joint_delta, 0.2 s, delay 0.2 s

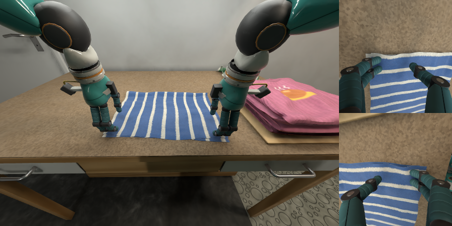R joints 88 50 -100 104 71 -59 -100, 464 -147 826, 21 -1 -98, -98 0 -21, 61, tips 0 -39 146, 12 39 147, -12 39 146. L joints 94 52 -110 102 -103 51 75, 479 178 826, 21 0 -98, 98 0 21, 60, tips 0 39 146, 12 -39 146, -12 -37 147. Torso joints 488. Base. Head 0 37. Camera 195 0 1060, 80 0 -60, 0 -100 0

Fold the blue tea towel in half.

R497506497528481495526503t500500500i500504501m500503501 L499508497532474503532504t500500500i500496501m500497500 B500500500 E500500
